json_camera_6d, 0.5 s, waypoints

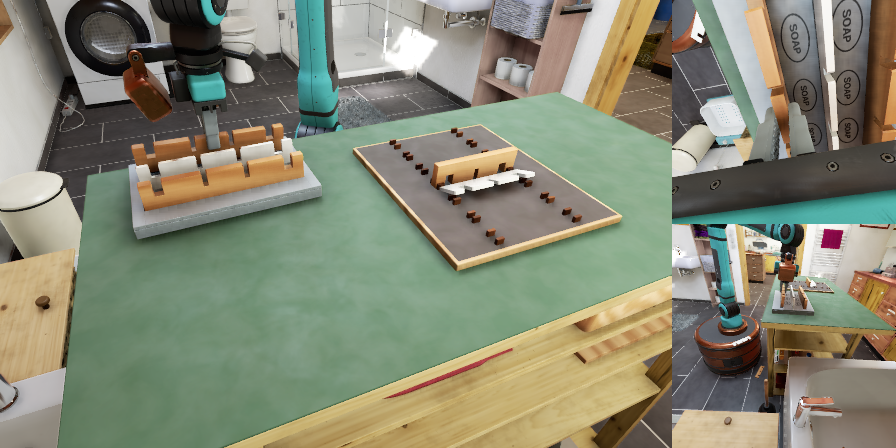R -209 -144 711, -6 74 67, 39 63 -67, 12. Base. Camera 1253, 0 -79 -62
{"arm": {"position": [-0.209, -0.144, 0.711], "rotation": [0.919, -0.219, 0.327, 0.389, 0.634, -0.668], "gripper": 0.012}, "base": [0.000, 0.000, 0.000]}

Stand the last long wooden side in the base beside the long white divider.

{"arm": {"position": [-0.209, -0.140, 0.719], "rotation": [0.920, -0.234, 0.315, 0.392, 0.579, -0.715], "gripper": 0.000}, "base": [0.000, 0.000, 0.000]}
